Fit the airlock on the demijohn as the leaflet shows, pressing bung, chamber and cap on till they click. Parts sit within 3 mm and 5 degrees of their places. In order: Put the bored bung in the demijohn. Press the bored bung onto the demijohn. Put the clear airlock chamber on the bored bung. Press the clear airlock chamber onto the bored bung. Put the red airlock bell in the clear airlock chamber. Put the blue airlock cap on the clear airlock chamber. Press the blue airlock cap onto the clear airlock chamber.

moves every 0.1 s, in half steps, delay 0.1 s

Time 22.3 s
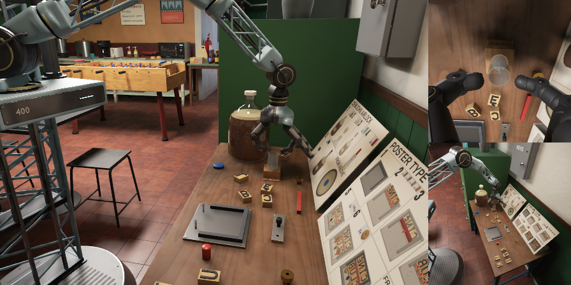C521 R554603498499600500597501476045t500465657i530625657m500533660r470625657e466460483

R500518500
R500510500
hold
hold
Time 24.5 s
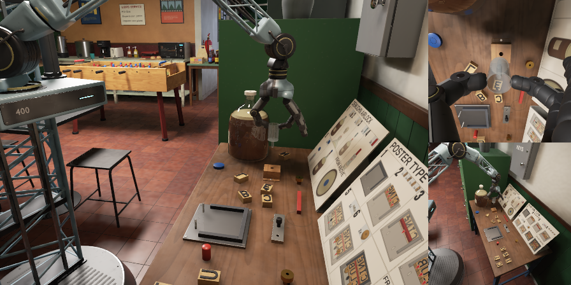C521 R553577501500600500596500473032t500470657i530603672m500526659r470603672e458445484

R483402550500506500500
R483408556499508503500i500496502
R481412563499508503500i500498501r500498500
R479418570501506502500
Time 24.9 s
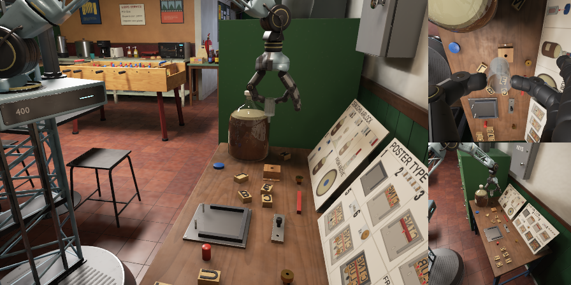C521 R550557512501600500595499468032t500470658i530596675m500526659r470597675e449435489

R476422573500506500500
R476428580500506500500
R474438587500506500500
R471452590501506502500
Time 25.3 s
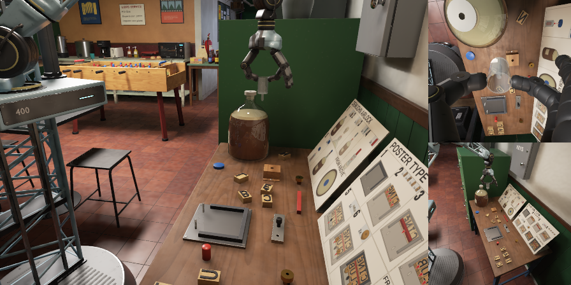C521 R545540527501600500593499464032t500470658i530595676m500526659r470595676e442428496

R469470591501504502500
R474488580500504500500
R482504561
R489510535
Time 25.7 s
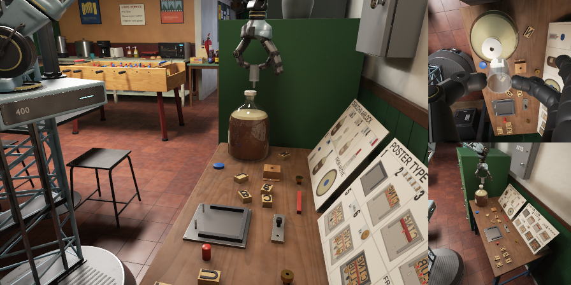C521 R539533546500600500592500460032t500470658i530595676m500526659r470595676e438427503

R496508512
R498504501
R499502498
hold
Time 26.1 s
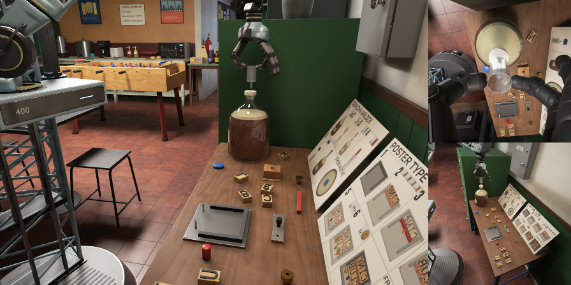C521 R538535550500600500592500460032t500470658i530595676m500526659r470595676e438428506

hold
R499502498
R498506501
R498508501501500502500
R498510501
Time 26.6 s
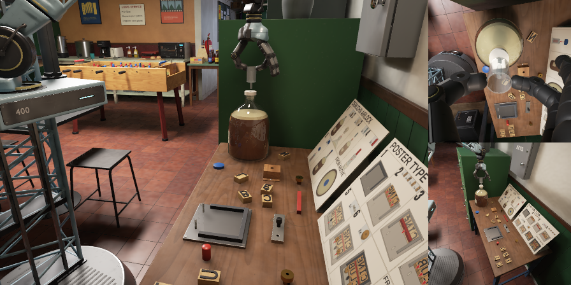C521 R538536551500600500592500460032t500470658i530595676m500526659r470595676e438429506

R499510498
R498510501
R498510501
R500512500
